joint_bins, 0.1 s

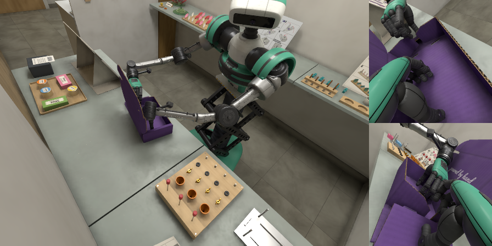R joints 47 29 -27 63 109 -76 -84, 573 -130 857, 9 57 -82, 10 81 57, 31, tips 17 15 107, 16 79 107, 6 43 74, -10 40 66, -22 39 59. L joints 62 9 -38 54 70 -84 -61, 579 24 836, -8 0 -100, -5 100 0, 67, tips 14 -3 124, 21 -86 125, 4 -83 123, -13 -88 122, -27 -88 110. Torso joints 237. Base. Camera 779 671 1574, -37 -57 -73, -89 45 11

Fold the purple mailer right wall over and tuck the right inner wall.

128 128 128 128 128 128 128 82 128 128 128 128 128 128 128 128 128 128 128 128 128 128 128 128 128 128 128 128 128 128 173 128 128 128 128 128 128 128 128 128 128 128 128 128 128 128 128 128 128 128
